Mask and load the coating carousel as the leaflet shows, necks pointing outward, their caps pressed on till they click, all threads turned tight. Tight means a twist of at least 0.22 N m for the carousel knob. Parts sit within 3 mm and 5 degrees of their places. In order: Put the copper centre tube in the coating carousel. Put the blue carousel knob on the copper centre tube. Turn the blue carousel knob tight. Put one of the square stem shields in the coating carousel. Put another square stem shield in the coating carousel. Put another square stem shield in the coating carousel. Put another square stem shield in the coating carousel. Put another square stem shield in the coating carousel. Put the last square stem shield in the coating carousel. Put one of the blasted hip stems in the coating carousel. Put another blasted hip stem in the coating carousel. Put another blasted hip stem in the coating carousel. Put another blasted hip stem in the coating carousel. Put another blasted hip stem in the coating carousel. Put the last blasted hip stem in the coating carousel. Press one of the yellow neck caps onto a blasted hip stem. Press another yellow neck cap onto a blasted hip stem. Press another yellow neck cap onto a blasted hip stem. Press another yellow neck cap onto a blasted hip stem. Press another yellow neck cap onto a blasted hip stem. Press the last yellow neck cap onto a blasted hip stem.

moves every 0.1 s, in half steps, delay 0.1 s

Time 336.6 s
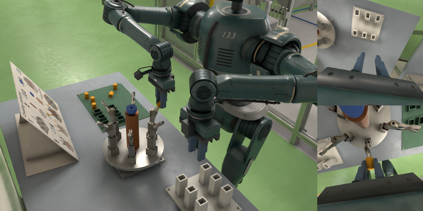C535 R506676499500600500449500586020e461607557 L530656410500600500551500414030e604602413

hold
hold
R500496500
R500478502
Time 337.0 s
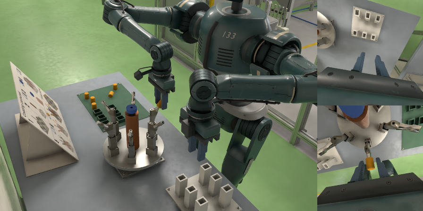C535 R506677499500600500449500586034e461608557 L530656410500600500551500414030e604602413

R498458504502502498500
R494440516504512494500
R484438534506524490500
R471474558506530486500e487494578
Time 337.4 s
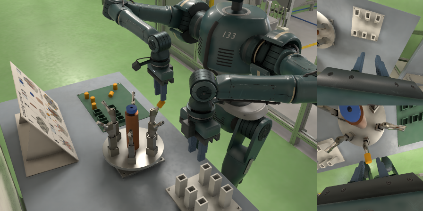C535 R505666501503600502455499589034e461604560 L530656410500600500551500414030e604603413

R461514574506532486500e483516598
R455534578504534484500e487534606
R451540576504534484500e495538608
R447540572504532484500
